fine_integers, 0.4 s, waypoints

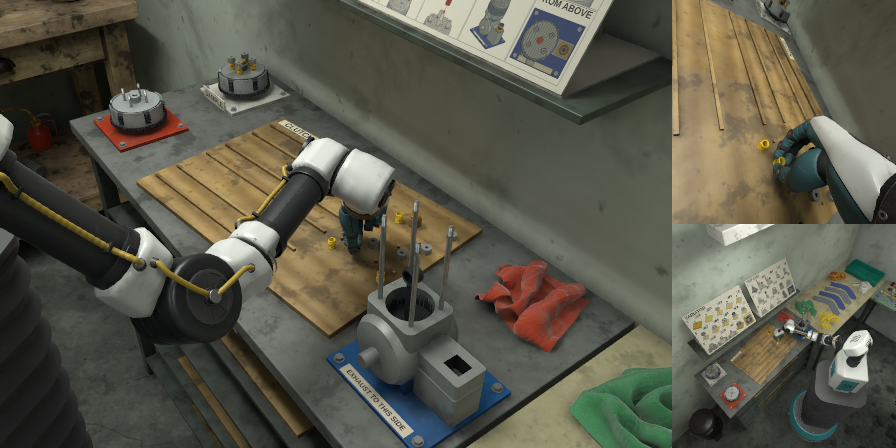R 504 -427 32, 0 0 -100, 94 33 0, 4, tips 15 38 123, 24 57 125, 6 57 125, -10 40 62, -21 39 56. Base. Camera -332 -719 759, 74 28 -61, 36 -93 0
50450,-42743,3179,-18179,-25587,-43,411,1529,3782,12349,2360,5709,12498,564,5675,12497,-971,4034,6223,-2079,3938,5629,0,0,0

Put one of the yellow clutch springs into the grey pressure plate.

50483,-42715,3794,-18074,-25682,-48,0,1642,4671,12051,2264,5217,12338,549,5243,12324,-965,4029,5812,-2055,3942,5327,-28,-8,-7
